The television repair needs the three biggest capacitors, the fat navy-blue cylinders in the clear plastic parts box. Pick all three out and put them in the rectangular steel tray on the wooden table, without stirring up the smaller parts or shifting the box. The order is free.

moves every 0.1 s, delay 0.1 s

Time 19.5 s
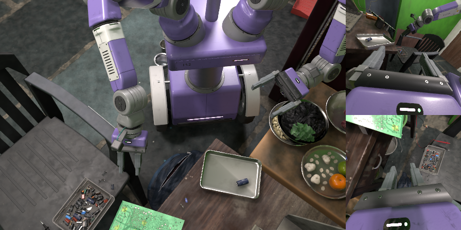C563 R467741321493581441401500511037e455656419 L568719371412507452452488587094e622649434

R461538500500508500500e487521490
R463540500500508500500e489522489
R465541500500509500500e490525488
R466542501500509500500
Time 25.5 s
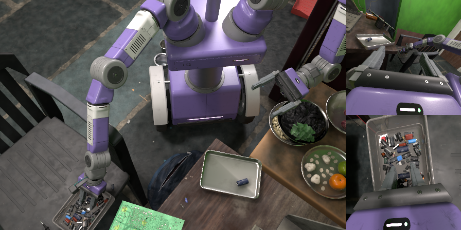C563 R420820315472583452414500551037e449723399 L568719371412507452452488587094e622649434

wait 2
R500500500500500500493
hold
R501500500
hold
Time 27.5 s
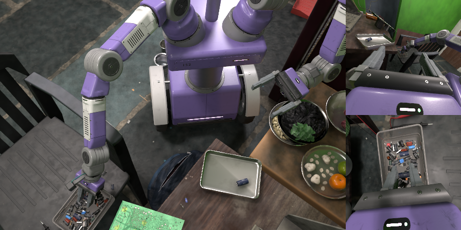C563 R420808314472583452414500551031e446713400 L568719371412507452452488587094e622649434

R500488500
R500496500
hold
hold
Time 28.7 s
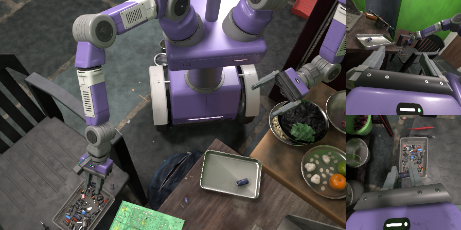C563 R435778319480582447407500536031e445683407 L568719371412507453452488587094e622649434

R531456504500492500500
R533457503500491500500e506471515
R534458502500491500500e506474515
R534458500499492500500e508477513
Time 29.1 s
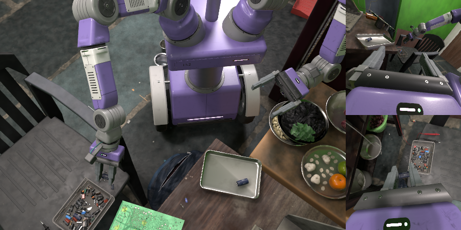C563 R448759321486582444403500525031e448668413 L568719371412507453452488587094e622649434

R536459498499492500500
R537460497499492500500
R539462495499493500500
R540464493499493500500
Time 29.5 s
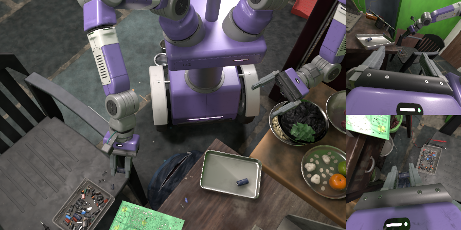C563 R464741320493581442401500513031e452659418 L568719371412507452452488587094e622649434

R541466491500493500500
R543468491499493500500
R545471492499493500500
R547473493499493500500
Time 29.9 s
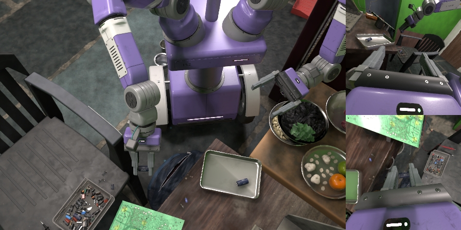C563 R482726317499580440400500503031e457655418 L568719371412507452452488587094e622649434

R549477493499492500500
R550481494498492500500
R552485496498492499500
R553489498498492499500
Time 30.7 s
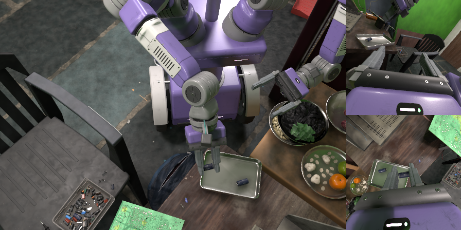C563 R528714314514578438402500478031e472655409 L568719371412507452452488587094e622649434

R543517502498493499500e516511484
R531528501499495500500e512513485
R518534501499497500500e509513487
R509534501
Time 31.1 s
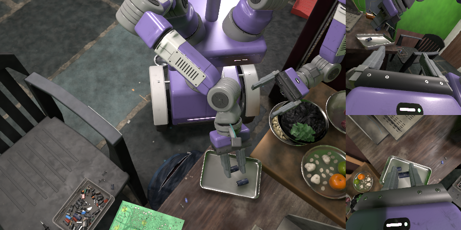C563 R544723315519577439405500470031e479660402 L568719371412507452452488587094e622649434

R503528500
R500521500
R499514500
R500508500501500500513
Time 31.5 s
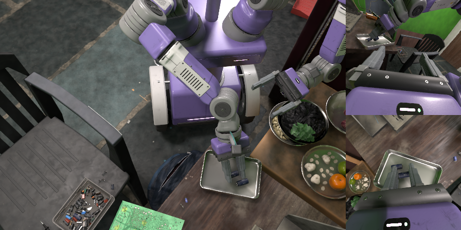C563 R546734315520576438405500469031e481664398 L568719371412507452452488587094e622649434

R500504500
R499501500500500500500
hold
hold
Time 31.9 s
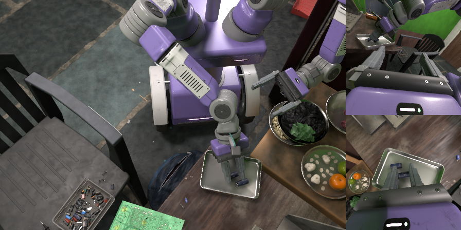C563 R546736315520577439405500469036e481664398 L568719371412507452452488587094e622649434

hold
hold
hold
R500488500
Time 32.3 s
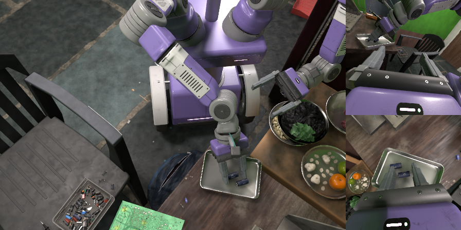C563 R545736315520577439405500469044e481664398 L568719371412507452452488587094e622649434

R500475500
R495462502500501500500
R486457504501502500500
R471466508501504500500
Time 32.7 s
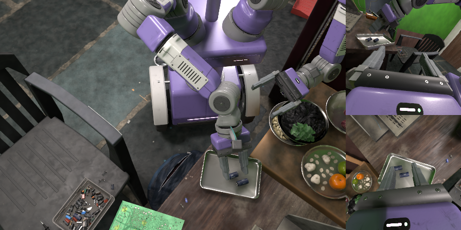C563 R544724316519577439405500470044e480661401 L568719371412507452452488587094e622649434

R457480512502506500493
R449491513503508501500
R447497512503508501500
R447503511502508500500
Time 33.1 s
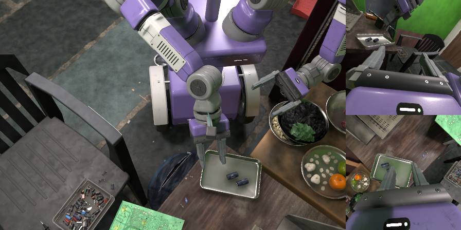C563 R525716321513578439402500479039e472653411 L568719371412507453452488587094e622649434

R446506510502508500500
R446510509502508501500
R447514506502508501500
R448518504502509500500
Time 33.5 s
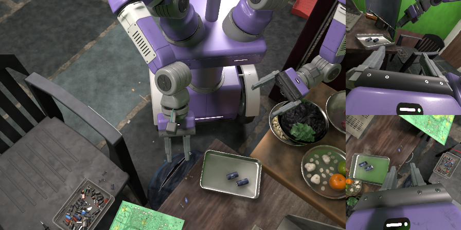C563 R502719325505580440400500491037e464649421 L568719371412507453452488587094e622649434

R449520502502508500500
R451524500501508500500e485507502
R453527498501507500500
R455531497501507500500
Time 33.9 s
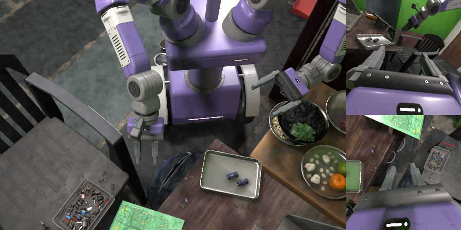C563 R480728325498581442400500503037e458650424 L568719371412507452452488587094e622649434

R456532495500507501500
R458533494499507501500
R459535494499508500500
R460536493498508500500
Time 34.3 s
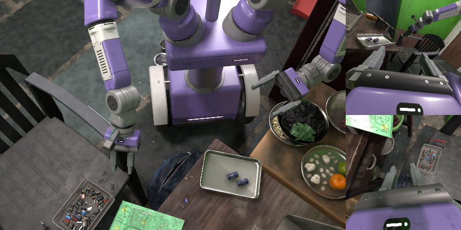C563 R461742322492581442401500514037e453656421 L568719371412507452452488587094e622649434

R461536492497508501500
R462537491497508502500
R463538491496508502500e489529485
R464539490496509502500e487534487
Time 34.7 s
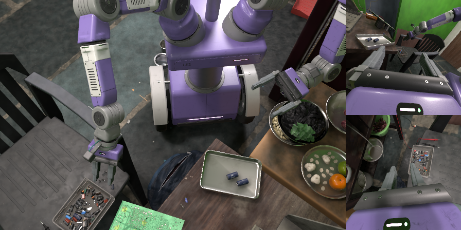C563 R444759319484579441403499526037e449666414 L568719371412507452452488587094e622649434

R464539490495510502500e486539488
R466540489494510502500
R466540489494510503500
R467541488493509503500
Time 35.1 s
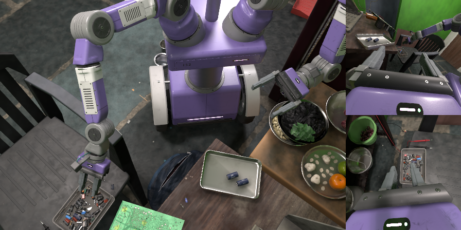C563 R429776315473574439408499539037e443682409 L568719371412507452452488587094e622649434

R469541488493509503500
R474542491494508502500
R482540493495506502500
R491529496497504502500
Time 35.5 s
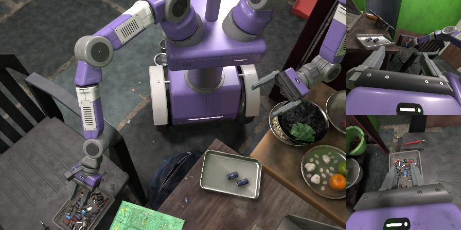C563 R417795310463568437413500550037e440704405 L568719371412507452452488587094e622649434

R497517498
R499507499
R500503499
hold
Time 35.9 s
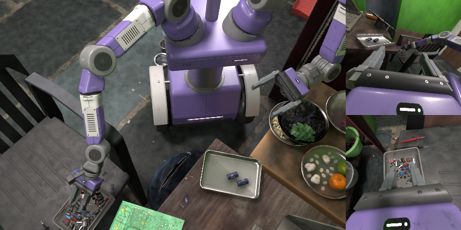C563 R415802310461567436414499552037e441714404 L568719371412507452452488587094e622649434

hold
hold
R496507494
R492515488500500499500
R491523485
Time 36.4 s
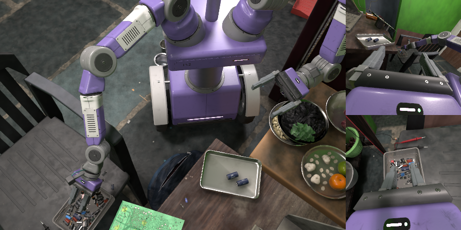C563 R415803308461566436415499552037e442716404 L568719371412507452452488587094e622649434

R490525484
R494520488499500500500
R498512493e515525499
R499507498e507516501
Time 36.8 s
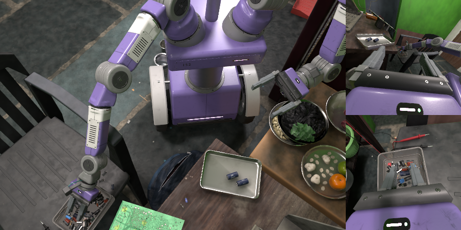C563 R411812303462567436415501552037e453730399 L568719370412507452452488587094e622649434

R499505500
R500502499
hold
R500501500
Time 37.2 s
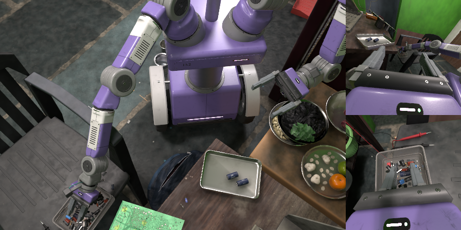C563 R411815302462566436415501552037e455735399 L568719371412507452452488587094e622649434

R500501500
hold
hold
R500502500
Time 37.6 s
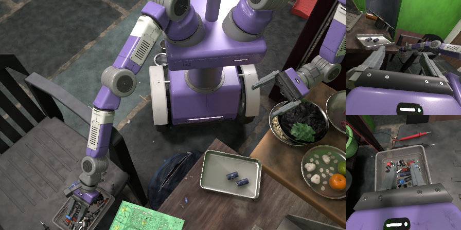C563 R411815302461566436415501552037e455736399 L568719371412507452452488587094e622649434

R500504500501500501500
R500506500
R500507500
R500506500
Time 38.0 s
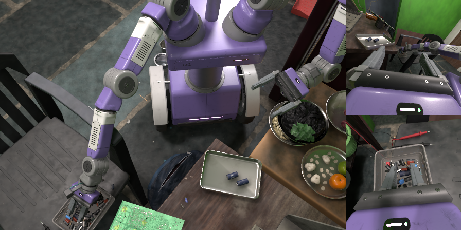C563 R411816302461567436415499552037e457738399 L568719371412507452452488587094e622649434

R500505500
R500503500
hold
hold
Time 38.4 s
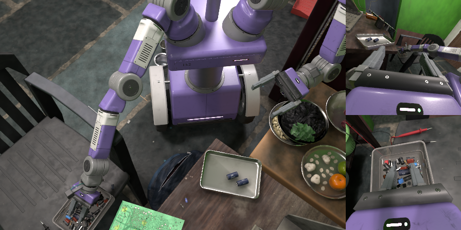C563 R411819302461567437415499552037e460743399 L568719371412507452452488587094e622649434

hold
R500500500500500500493
hold
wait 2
R500500500500500500493
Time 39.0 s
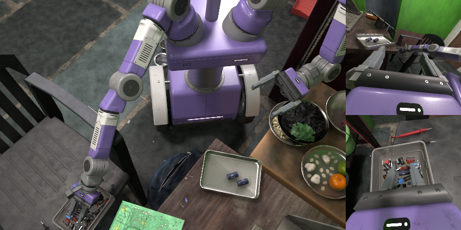C563 R411818302461567436415500552031e460743399 L568719371412507452452488587094e622649434

hold
R500500500500500500493
hold
R500496499
R500489499
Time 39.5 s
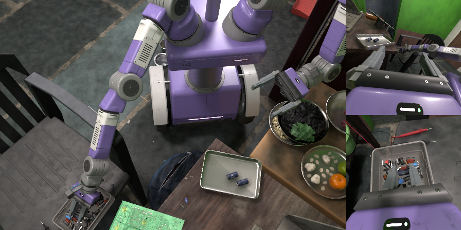C563 R411818302461567436415500552031e460743399 L568719371412507452452488587094e622649434

R499478500
R499468502
R500466502e480455500
R501474501
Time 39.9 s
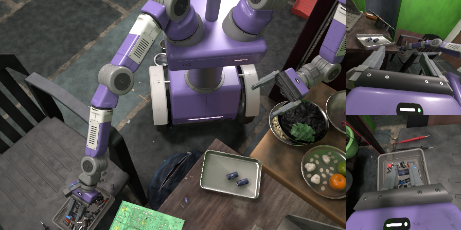C563 R411810302461566436415499552031e452729399 L568719371412507452452488587094e622649434

R501486500
R500495500
hold
hold
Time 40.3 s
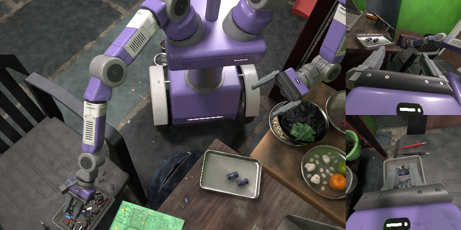C563 R411802302461567436415499552031e449720399 L568719371412507452452488587094e622649434

R506491504501498499500
R513481509503496498500
R520469514504495498500
R526464517506493498500
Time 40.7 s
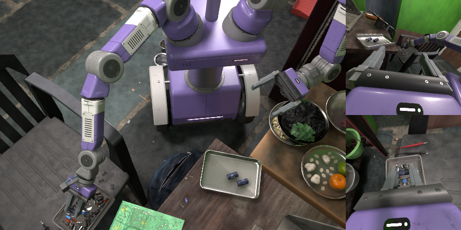C563 R413798304463568437413500550031e446714400 L568719371412507452452488587094e622649434

R529460518507492497500
R531459519506492497500
R532459518506492497500
R532459517506492497500
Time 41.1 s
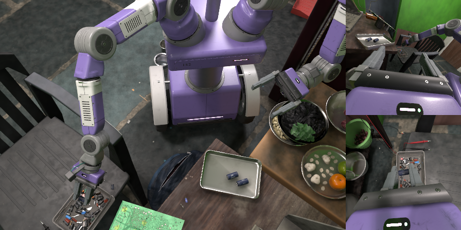C563 R425782311472574439408499540031e444690405 L568719371412507453452488587094e622649434

R533459515505492498500
R534459514504492498500
R536459512504492498500
R536460510504492498500
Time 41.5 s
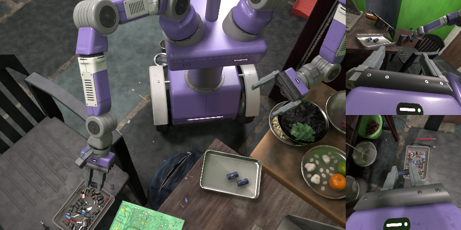C563 R439764318482579442404499529031e449671411 L568719371412507453452488587094e622649434

R537461509503492499500
R538461507502492499500
R540461505501492499500
R541462503501492499500
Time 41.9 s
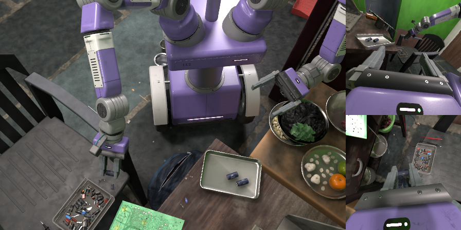C563 R455747322490582443402500518031e452659418 L568719371412507453452488587094e622649434

R541463500500492500500
R542464498499492500500
R544467498498493500500
R546470497498493500500
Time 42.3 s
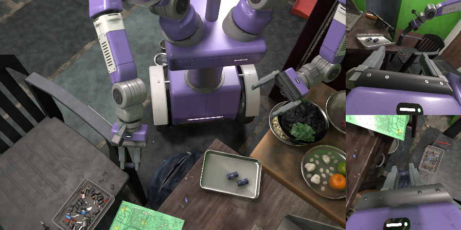C563 R472731323497581442400500506031e457652423 L568719371412507452452488587094e622649434

R547473497498492500500
R549477498498491500500
R551481499498491499500e509500493
R554485498498491499500
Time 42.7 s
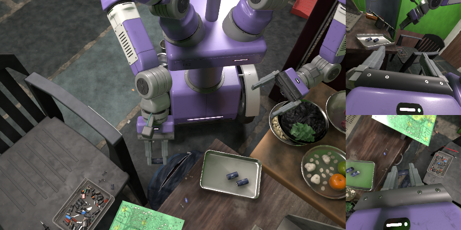C563 R493719322503580440400500494031e462648423 L568719371412507452452488587094e622649434

R554491498499491500500
R555494499498491500500
R554499500498491499500
R552506500498491499500
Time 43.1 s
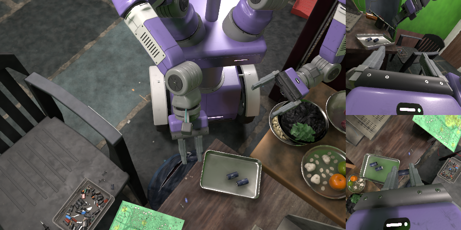C563 R517714322512578439402500481031e468649417 L568719371412507452452488587094e622649434

R543517500498492500500
R533527500499494500500
R519533500
R509535500
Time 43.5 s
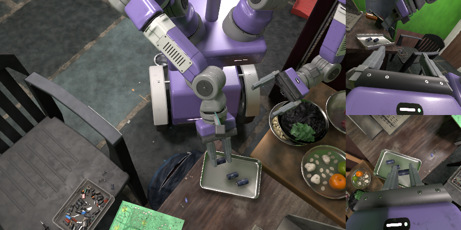C563 R535721322519577439405500470031e474653409 L568719371412507452452488587094e622649434

R503529500499499499500
R500521501
R499514501500500500500
R500508500501500501513
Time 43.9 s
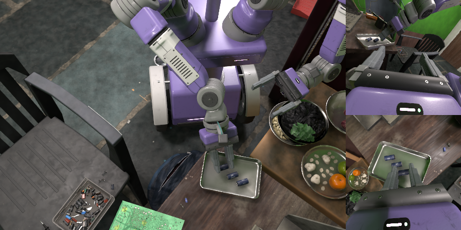C563 R538733322521576439405501468031e477657405 L568719371412507452452488587094e622649434

R500504500
R499501500500500500500
hold
hold
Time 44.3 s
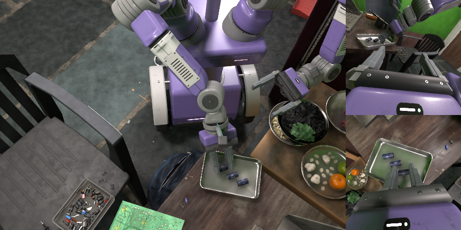C563 R538735322520577439405500468039e477658404 L568719371412507452452488587094e622649434

hold
hold
hold
R500489500
R500477501
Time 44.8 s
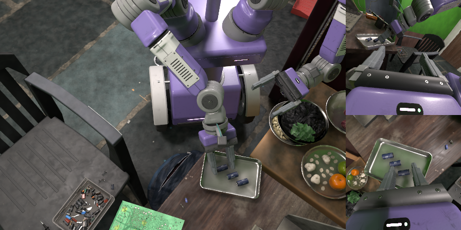C563 R538736322521577439405500468044e477658404 L568719371412507452452488587094e622649434

R499465505
R497459510500500500540
R493458520500500500540
R491461528500500500540
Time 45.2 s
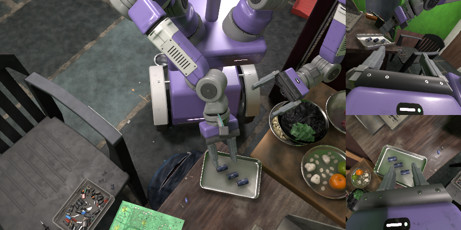C563 R537722324520577439405500469044e475652410 L568719371412507453452488587094e622649434

R490465532500500500540
R490470532500500500540
R492479524501500500529
R496488514
